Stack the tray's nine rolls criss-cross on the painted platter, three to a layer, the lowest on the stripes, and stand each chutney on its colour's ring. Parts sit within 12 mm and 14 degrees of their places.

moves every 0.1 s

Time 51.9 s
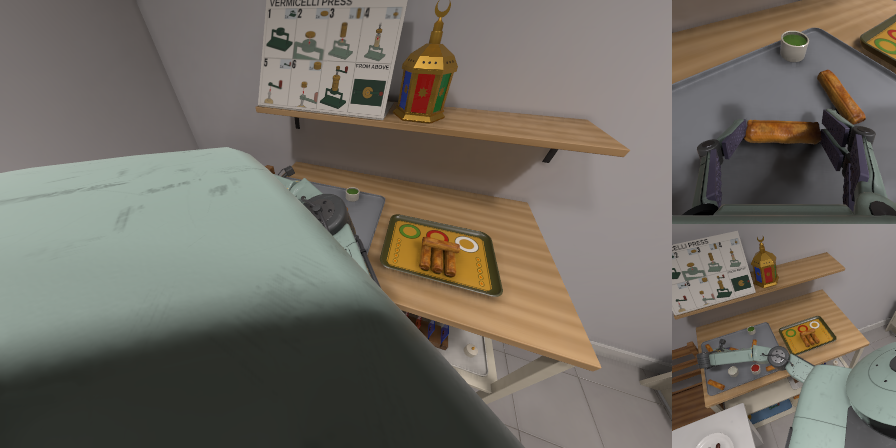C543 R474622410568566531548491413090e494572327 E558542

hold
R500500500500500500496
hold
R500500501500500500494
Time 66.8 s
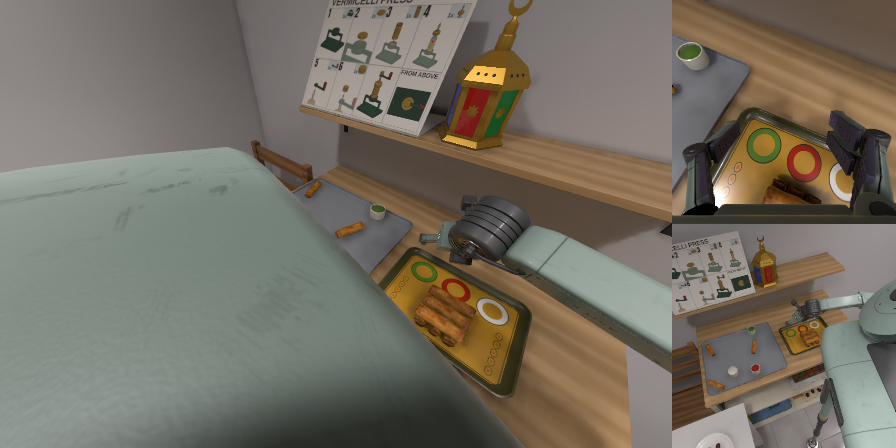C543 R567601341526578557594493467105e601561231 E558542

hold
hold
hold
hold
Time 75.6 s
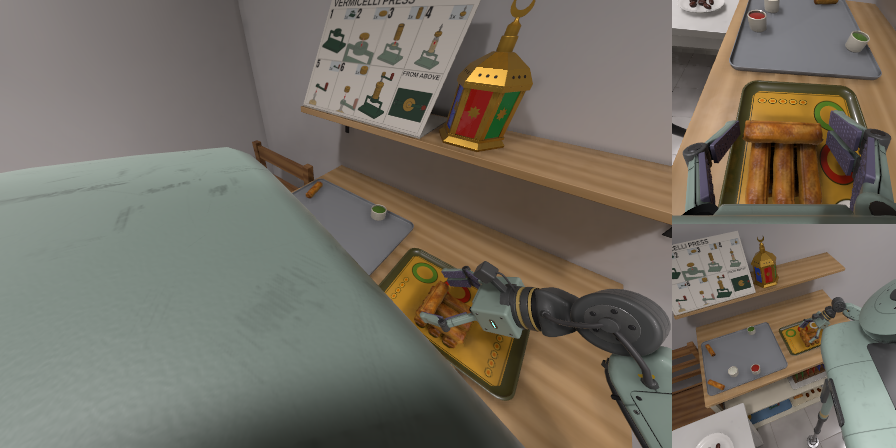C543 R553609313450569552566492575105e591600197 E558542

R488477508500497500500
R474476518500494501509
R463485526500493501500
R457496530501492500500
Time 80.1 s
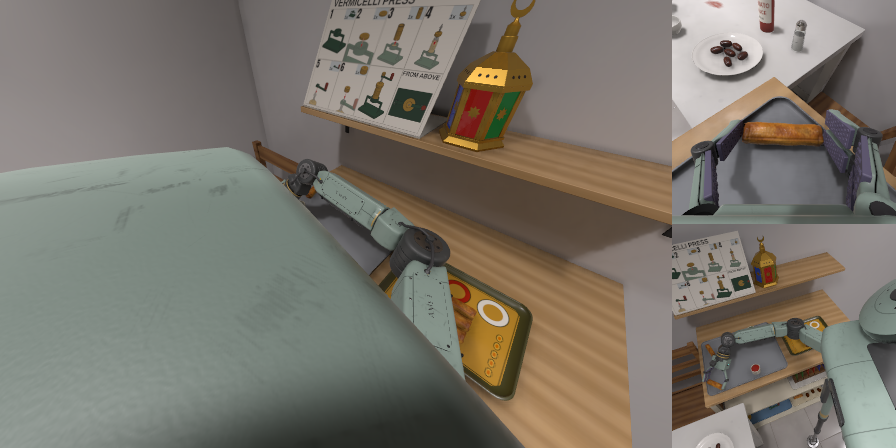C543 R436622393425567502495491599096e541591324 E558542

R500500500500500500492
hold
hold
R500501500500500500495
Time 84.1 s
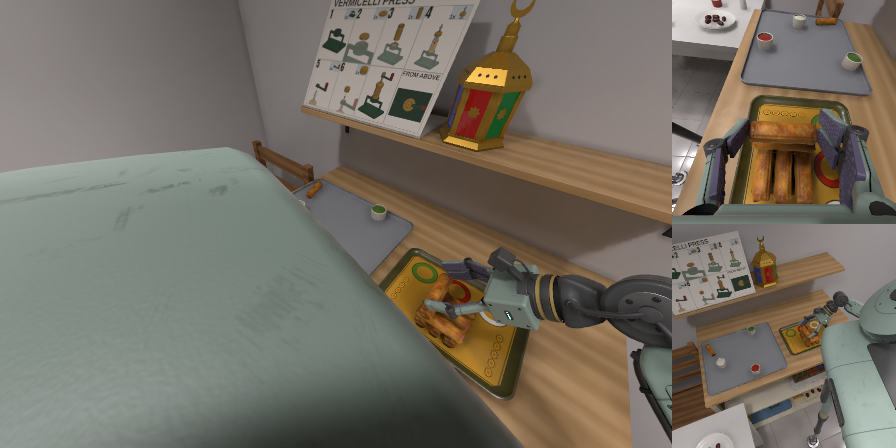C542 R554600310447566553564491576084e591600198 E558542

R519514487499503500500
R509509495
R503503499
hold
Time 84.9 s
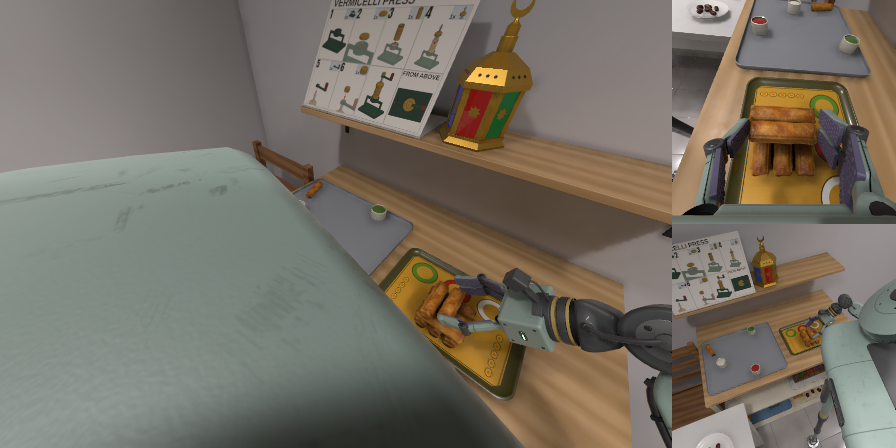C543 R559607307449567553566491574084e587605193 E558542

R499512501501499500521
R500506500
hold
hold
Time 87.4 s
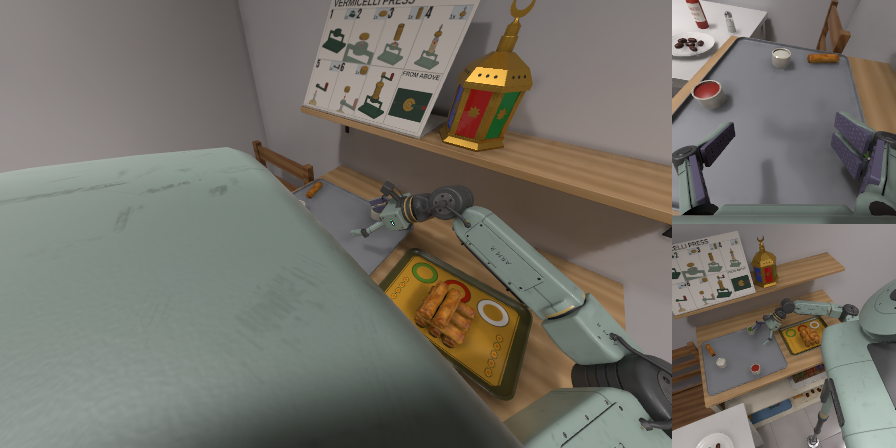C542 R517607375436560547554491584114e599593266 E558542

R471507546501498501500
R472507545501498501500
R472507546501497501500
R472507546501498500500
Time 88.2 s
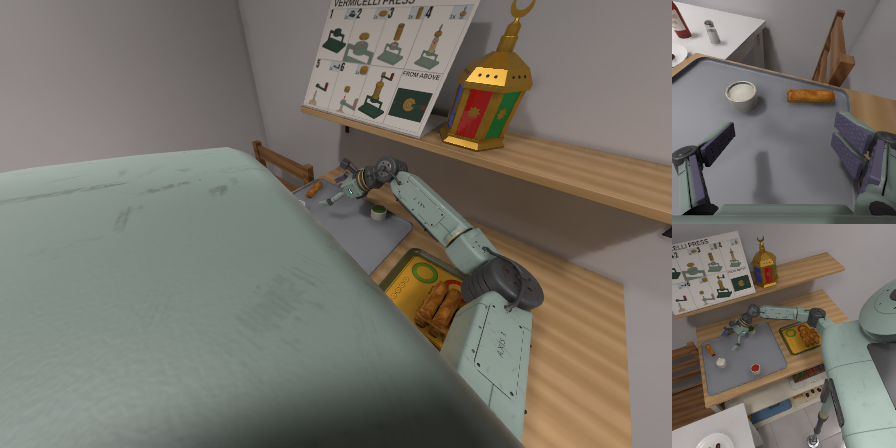C543 R492612414430559541546492589114e573592305 E558542

R472506546501498500500
R473507545500499499500
R475507543501499499500
R480505534501499500500
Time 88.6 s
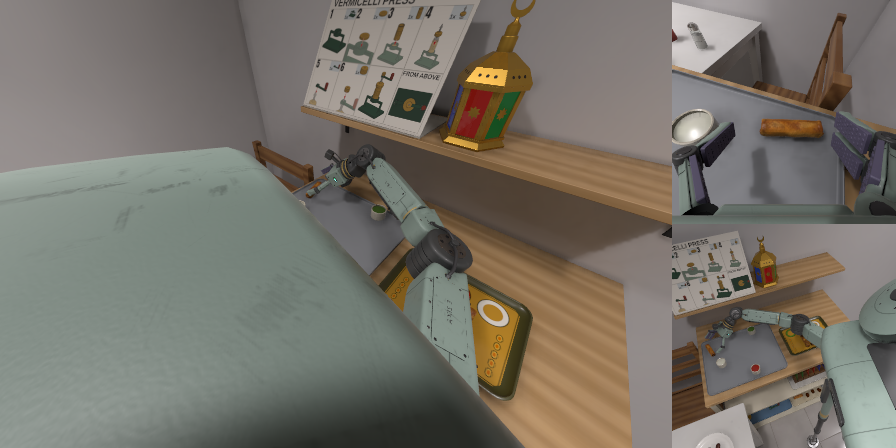C543 R480614433429559539542491590114e549589321 E558542

R487505524
R495503512
R499502505501500499500
hold
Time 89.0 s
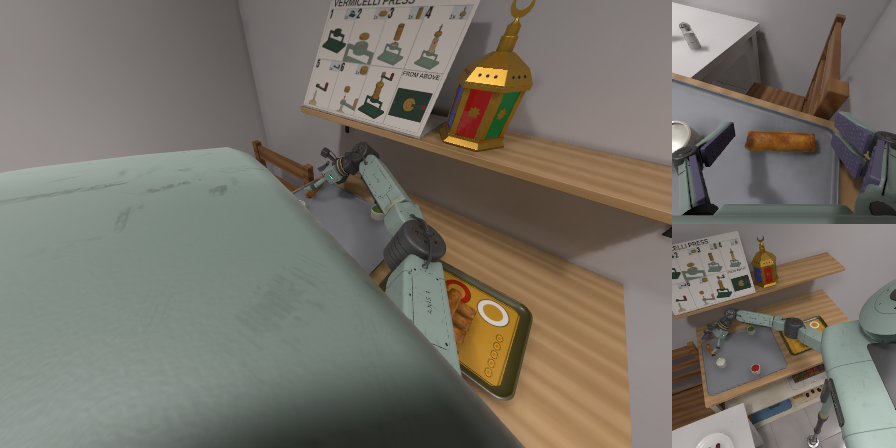C543 R477615438429559539542491591114e538587325 E558542

hold
hold
hold
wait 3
R500506499
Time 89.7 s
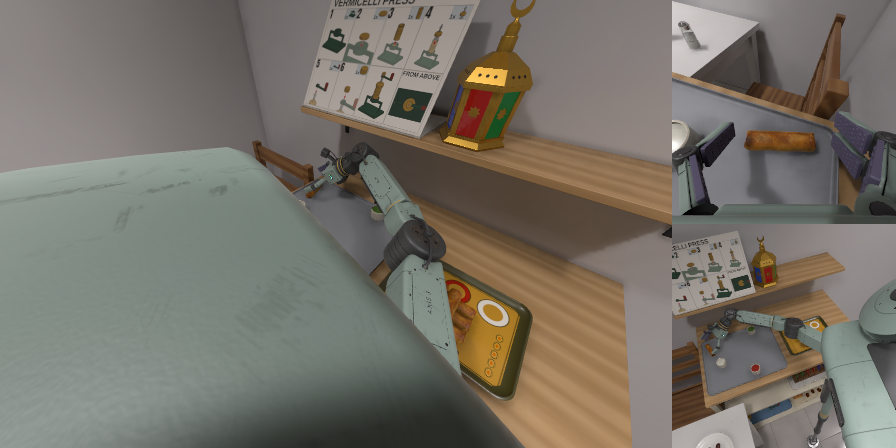C543 R477616438429559539542490590114e538587325 E558542

R500512499500500501500
R500515499
R500514500500499500481
R500509500
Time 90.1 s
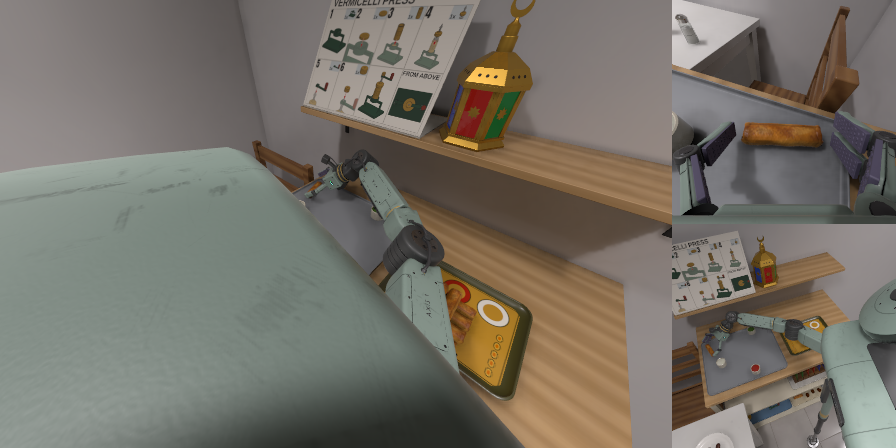C543 R477621437429558538541491591110e538590325 E558542

R499505500500500500500
R500502500
hold
hold
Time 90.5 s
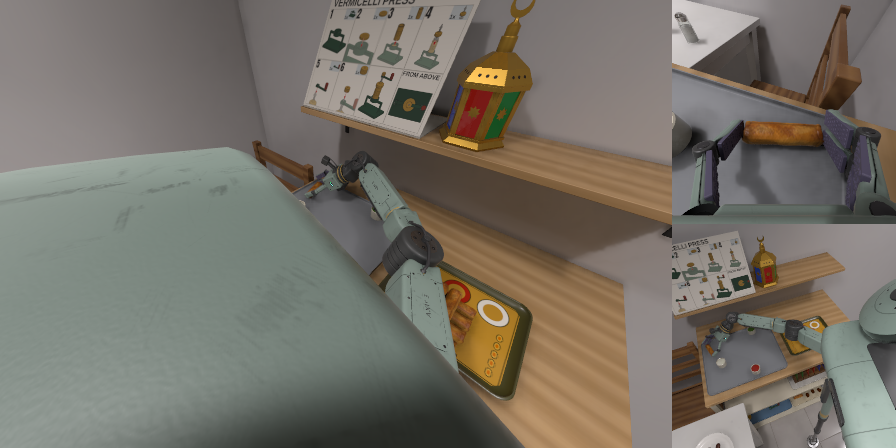C543 R477622437429558539541491591096e538591325 E558542

R500501500500500500496
hold
hold
hold
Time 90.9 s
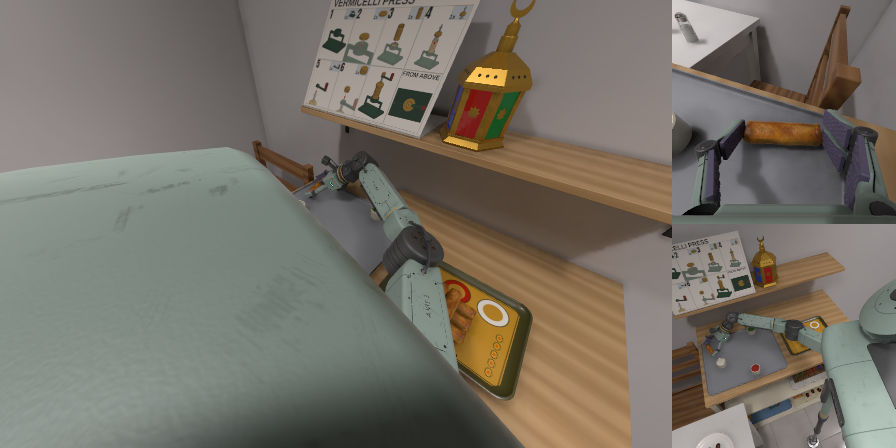C542 R477622437428558539541491591093e538591325 E558542

R500501500500500500496
hold
hold
hold
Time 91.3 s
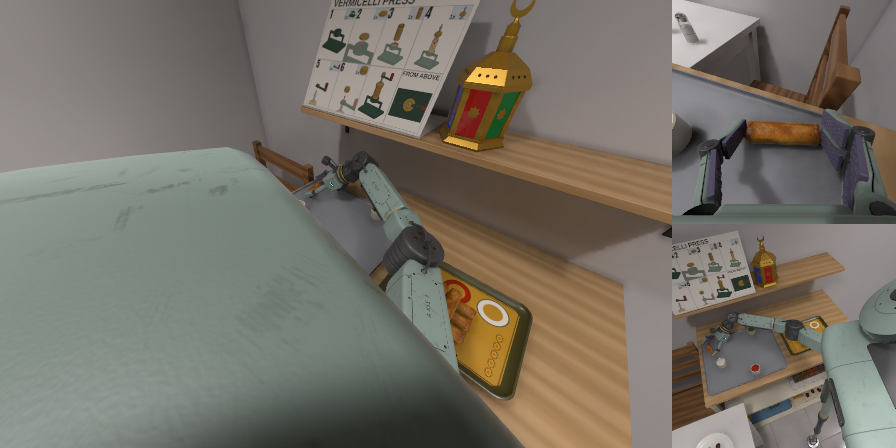C542 R478622437428558539541490591091e538591325 E558542

R499501500499500500495
hold
hold
hold
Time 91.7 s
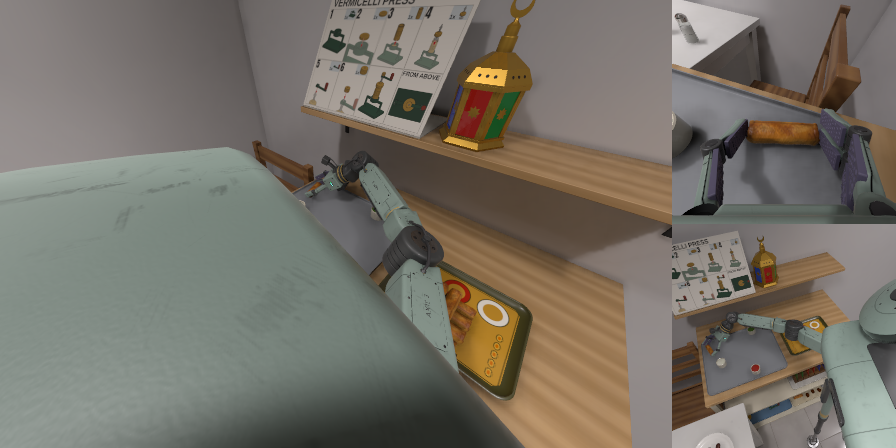C542 R477622437429558539541491591087e538591325 E558542

R500501500500500500495
hold
hold
hold
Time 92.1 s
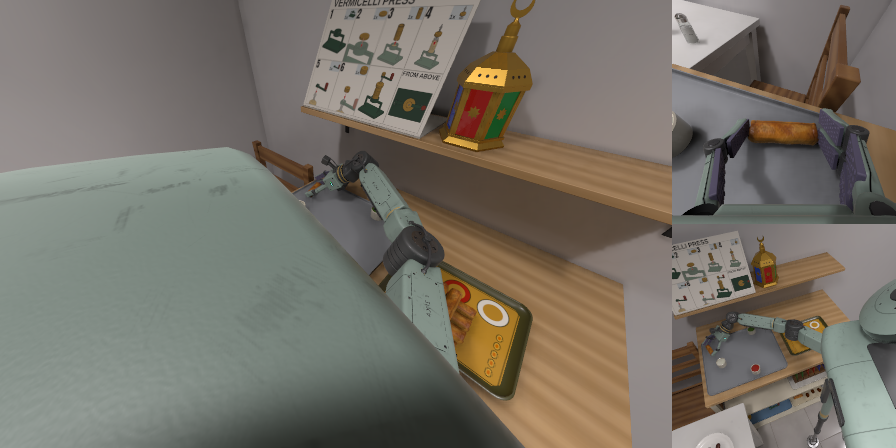C542 R478622437429558539542491590084e538591325 E558542

hold
R499493500501500502500
R500483498502499505500
R507473489503500506500
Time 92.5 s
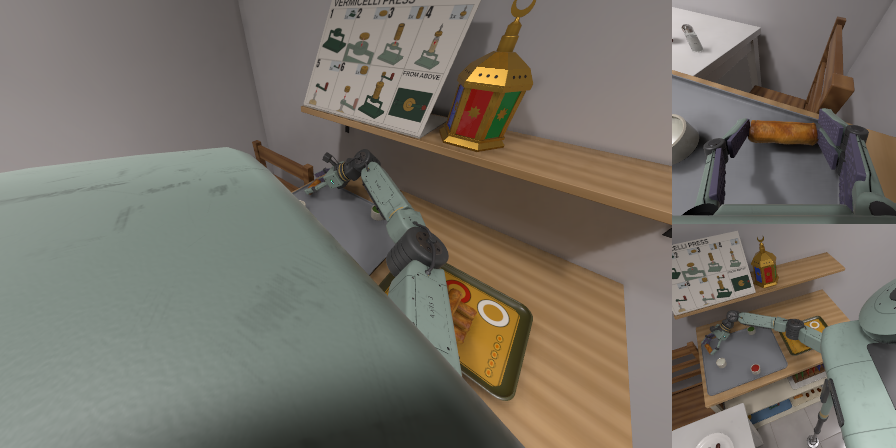C543 R478617436426554540542491591084e540591324 E558542

R515470477503501506500
R524476466502502505500
R527487459500502502500
R529494455500502500500
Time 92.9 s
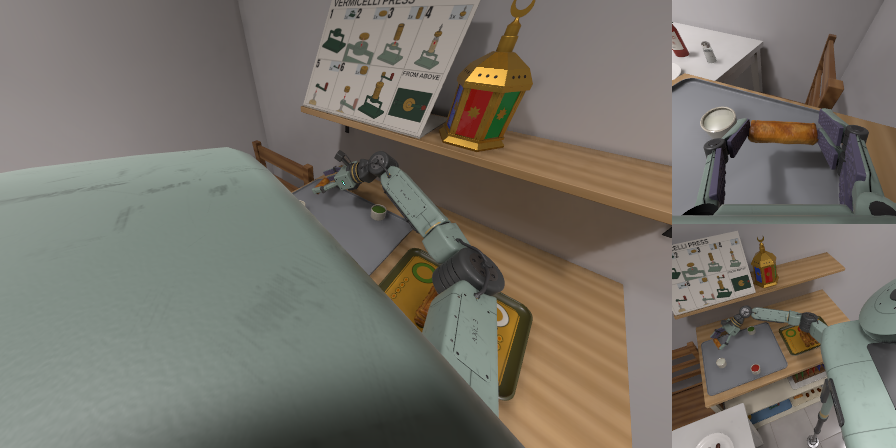C543 R488608421425550544545490589084e562594313 E558542

R529496454499502500500
R529496454499502499500
R529496455499502499500
R529497455499502499500
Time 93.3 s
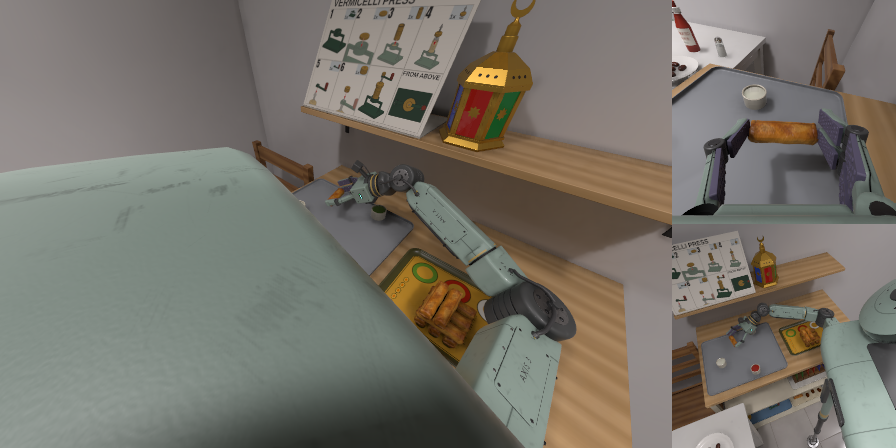C543 R501607401428551547549490586084e582596296 E558542

R529497456499502499500
R528496456498501499500
R529496456498501499500
R530497455499502499500
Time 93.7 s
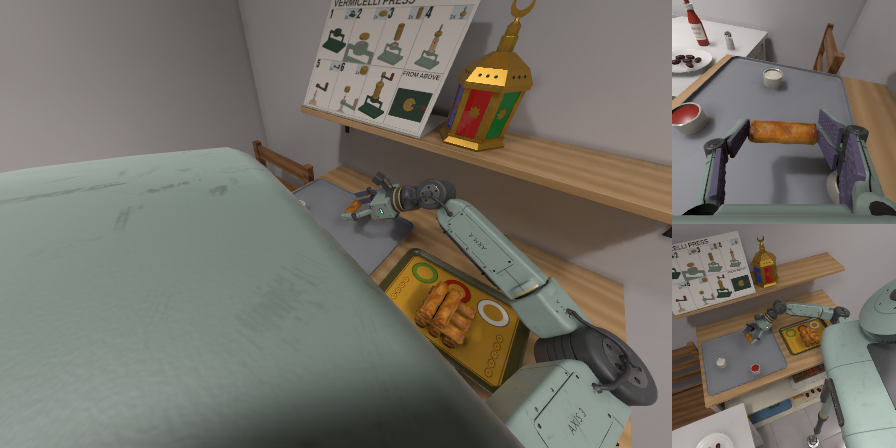C543 R514605382430552549552490585084e594597276 E558542

R530497454499503499500
R528496455499502499500
R528496456499502499500e510507453
R530497456498502499500
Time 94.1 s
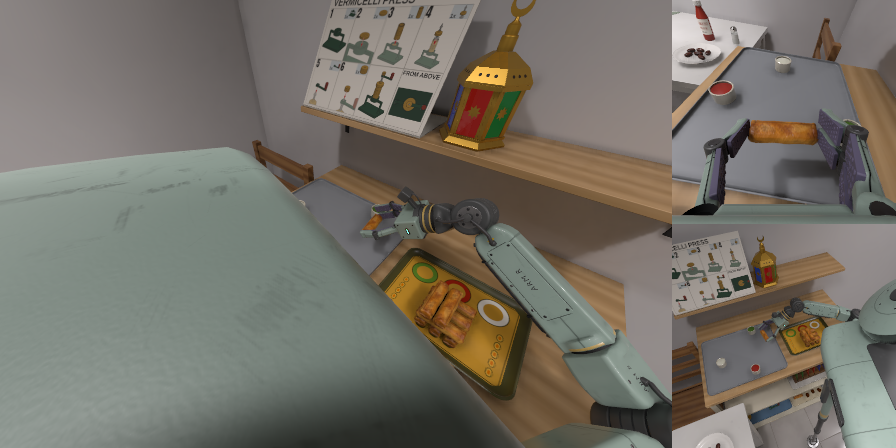C543 R526603362433554552556490582084e600599254 E558542

R530497456498502499500
R529496455499502499500
R528496456499502499500
R529496456498502499500
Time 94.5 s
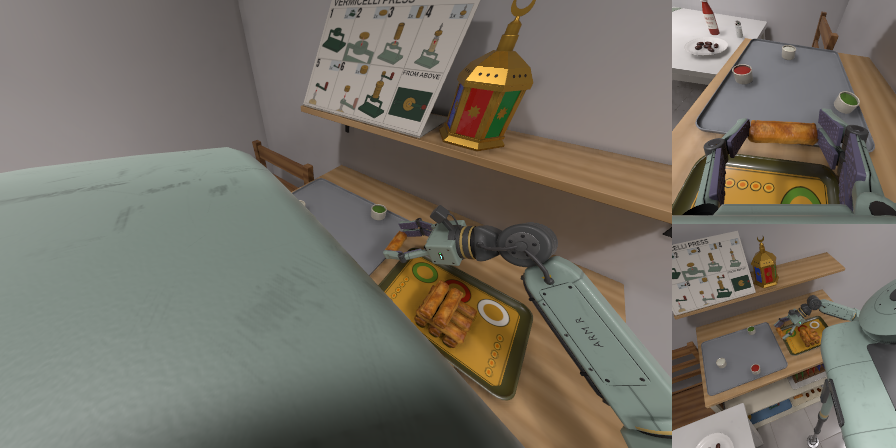C543 R539601343436555554559490580084e601602232 E558542

R530496455498502499500
R530496454499502499500
R530497454499502499500
R530497455499502499500
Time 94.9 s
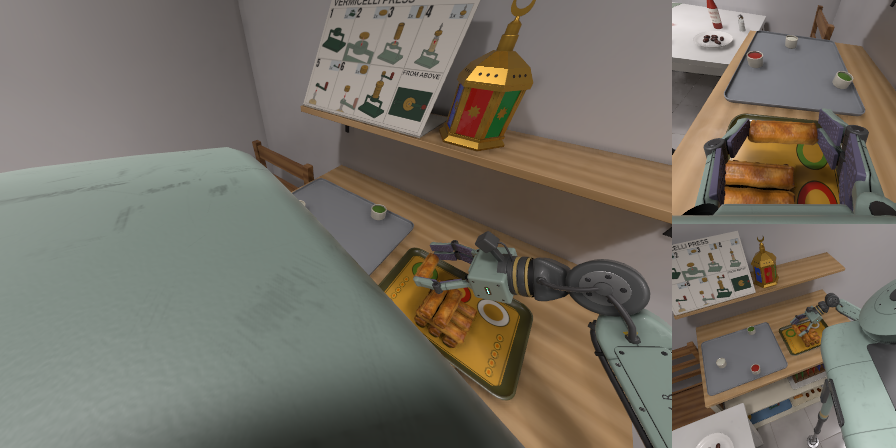C543 R552600323440557556563490577084e595605210 E558542

R529497456498502499500
R530499456498503499500
R528503459499502499500
R521509470499501499500
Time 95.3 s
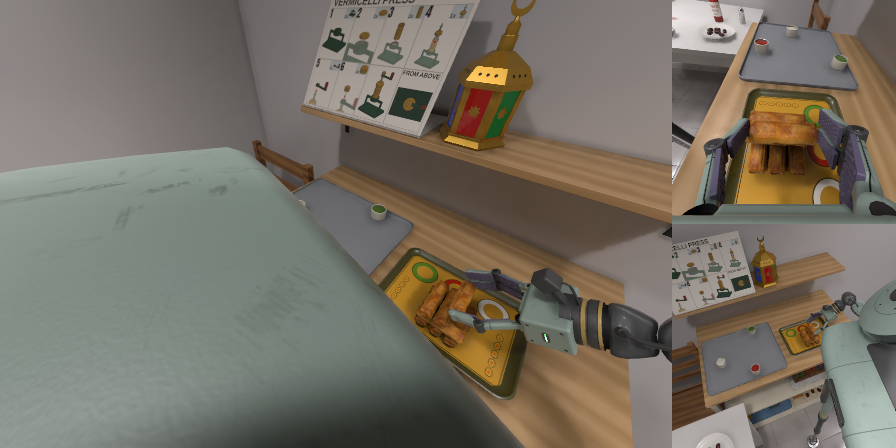C542 R563600305443558558565490575084e586609194 E558542

R512513482
R505510492499500500500
hold
hold
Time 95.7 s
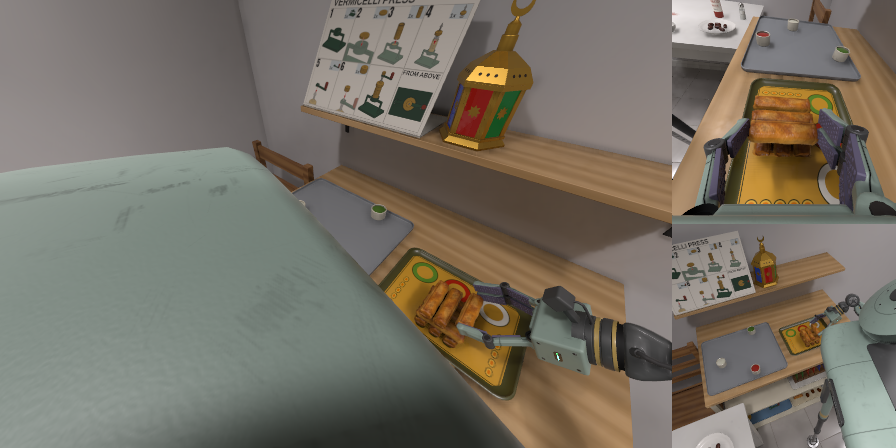C543 R565603302443559557566491575084e582612190 E558542

hold
R500508501
R500515501
R500515501
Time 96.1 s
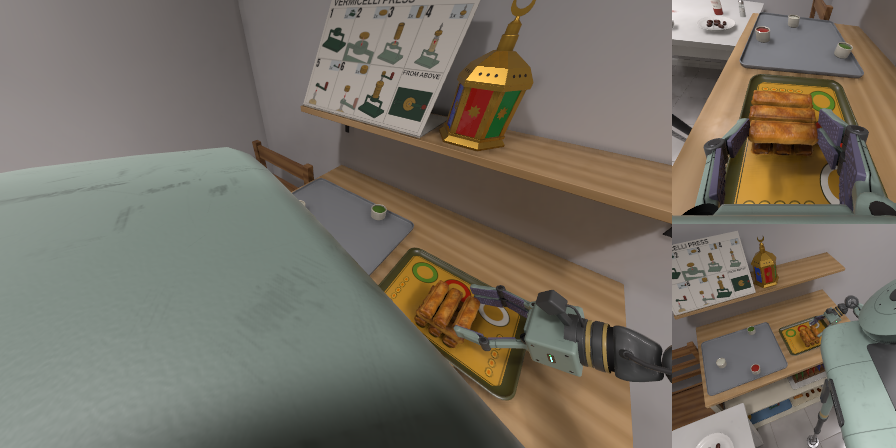C543 R565607302443559557566491575084e581614190 E558542

R500511500500500500522
R500506500
hold
hold
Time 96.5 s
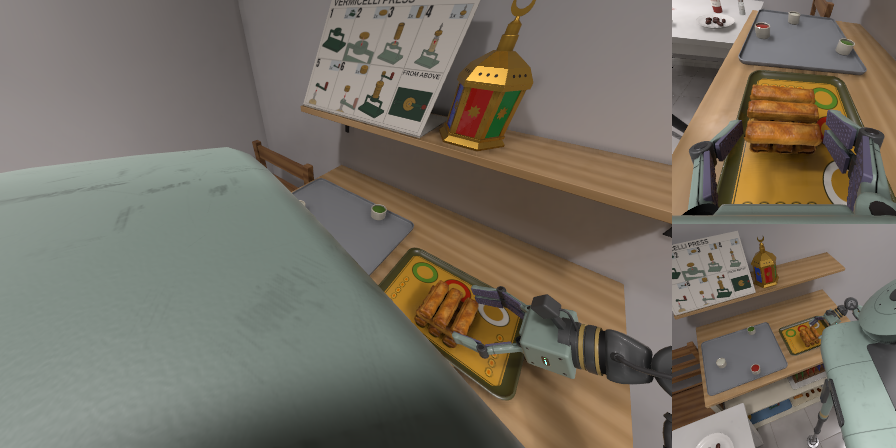C543 R565610302443559557566491575103e580616190 E558542

hold
hold
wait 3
R501492499
R500483501500501500500
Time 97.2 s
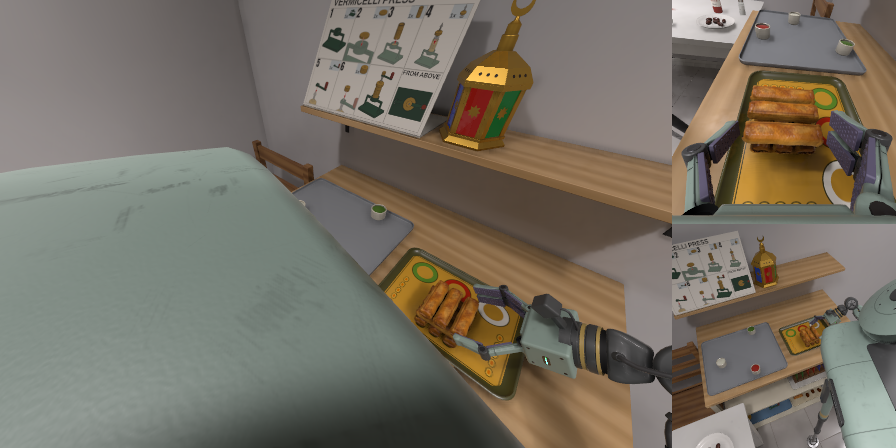C543 R565608302443559557566491575106e581615190 E558542

R495476512499504499500
R487474524497507498468
R480483536496509498500
R476494543496511498500
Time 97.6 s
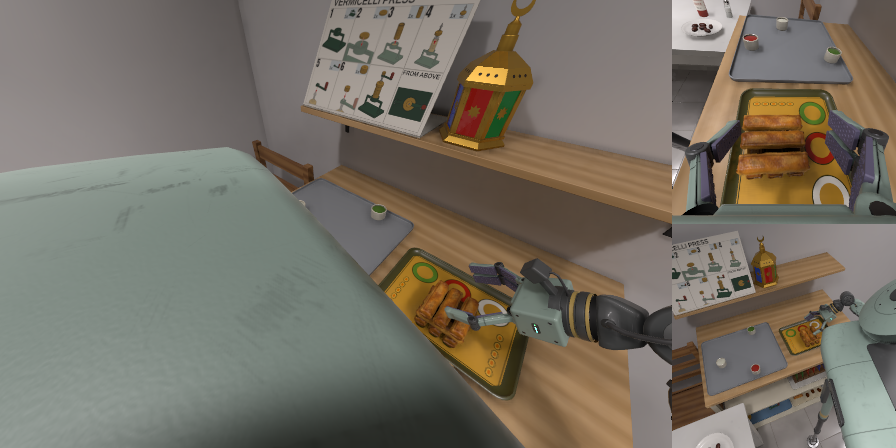C543 R560599312450563560572492569100e589603195 E558542

R475501545496512498500
R474502544496511498500
R471503542496512498500
R469504541496513498500
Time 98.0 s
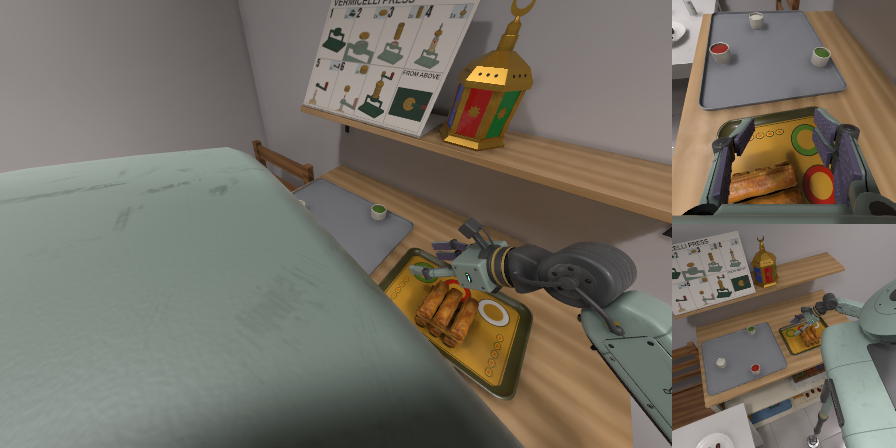C543 R549600331462569562582494556074e599586212 E558542

R465504537496513498500
R460503533495513498500
R457503526495513499500
R453503521495513499500e494460567
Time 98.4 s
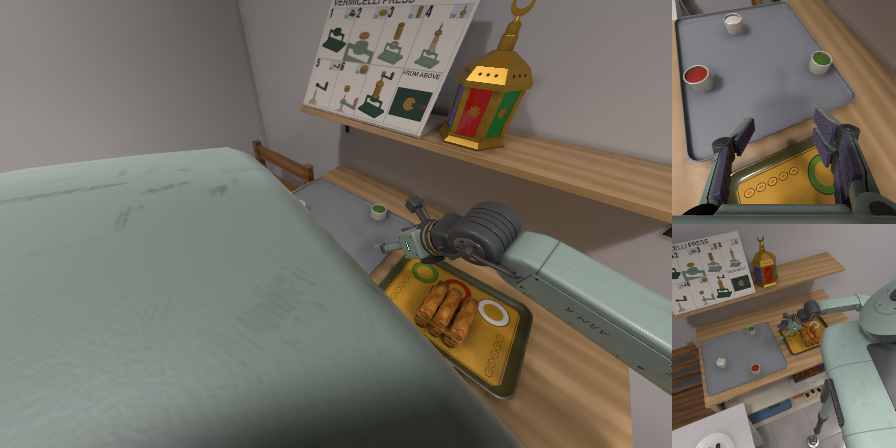C543 R532601345476574562591496540074e603565237 E558542

R451504514495513499500
R449504509495512500500
R448503505495512500500
R449502503495512500500e470487570
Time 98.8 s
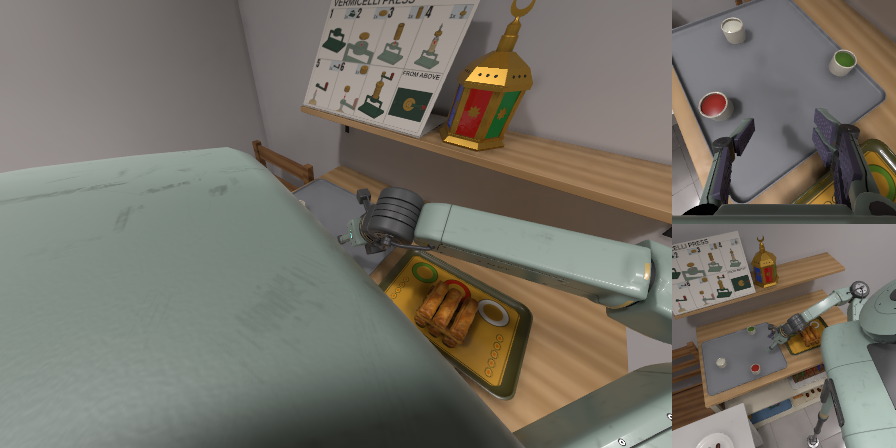C543 R509603350488580559597497523074e594550267 E558542

R450503502495511501500e466498568
R450506502495511501500e461505567
R451510504496511501500e455504562
R455513507497510501500
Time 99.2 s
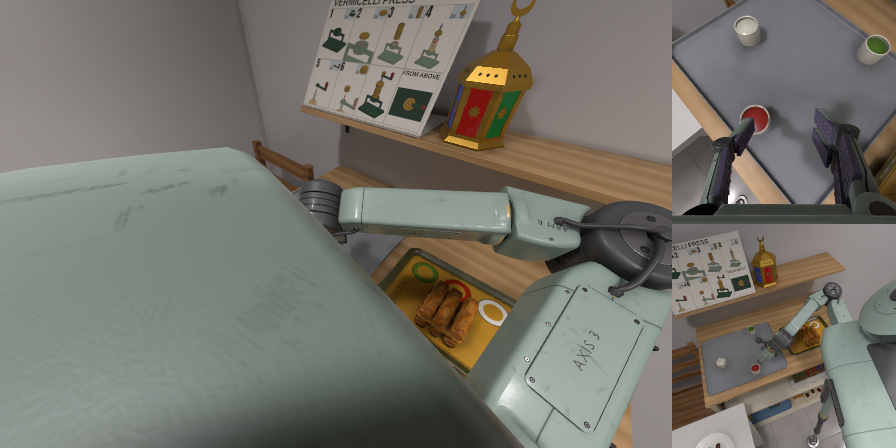C543 R488605351497584555600499506074e577551296 E558542

R466513508498508501500
R479511506499505500500
R490507504
hold
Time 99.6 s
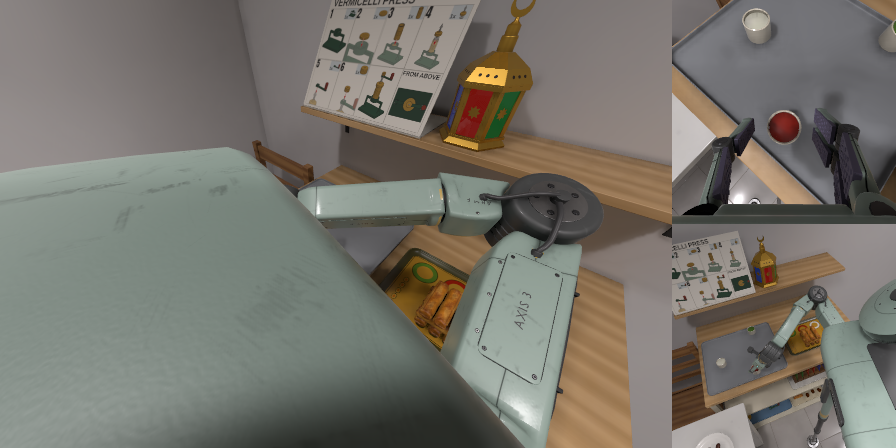C543 R477610354502585553600499497074e565550307 E558542

R500500500500500501500
hold
R500501500
R501508500
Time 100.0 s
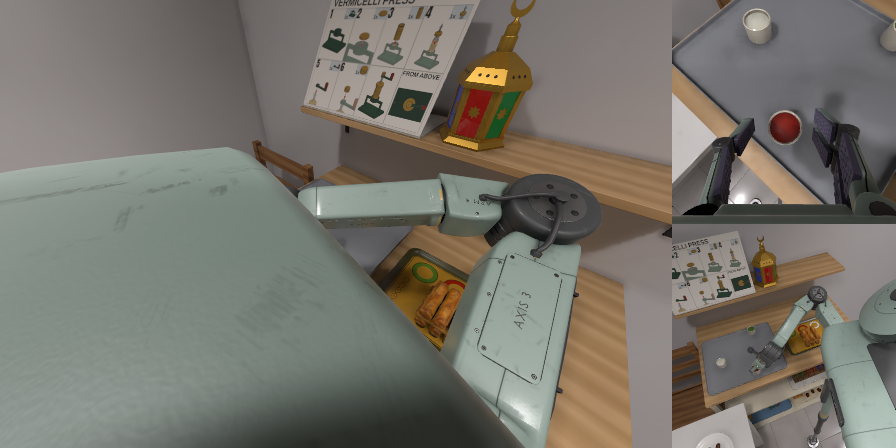C543 R477611354502585553600500497074e565550307 E558542

R501516501500500501500
R501519501
R501518501500500500473
R500512501
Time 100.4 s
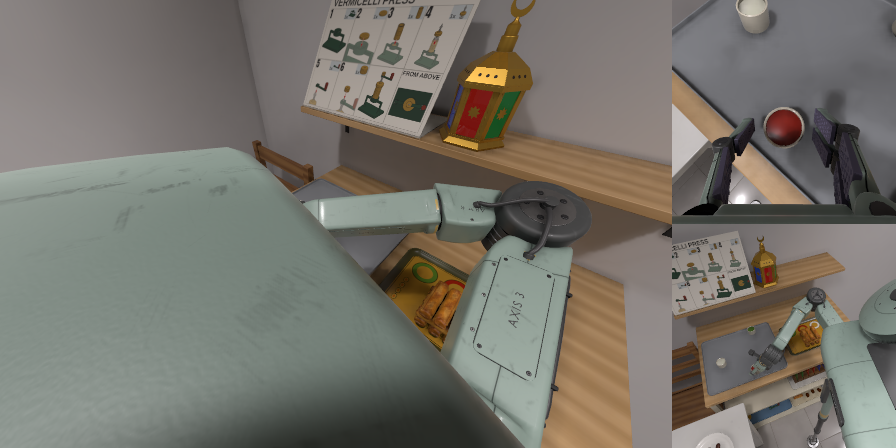C543 R478618354501585553600500497072e565554308 E558542

R500506500
R500503500
hold
hold
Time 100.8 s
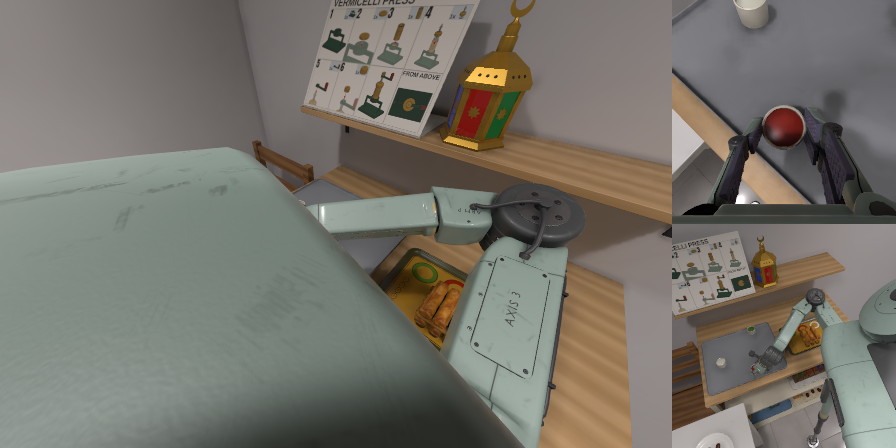C543 R478620354501585553600500497051e565555308 E558542

hold
hold
R499500500
hold
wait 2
